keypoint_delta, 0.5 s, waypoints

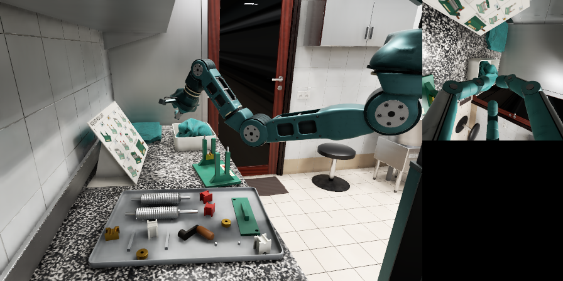R -130 225 1018, -38 47 80, 25 -78 57, 31, tips 0 -14 152, 13 7 153, -37 21 153. Base. Camera 1358, 0 33 94, 100 -1 0

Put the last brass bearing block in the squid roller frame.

R468514439457480482413473453t500501500i501500500m500501500 B500500500
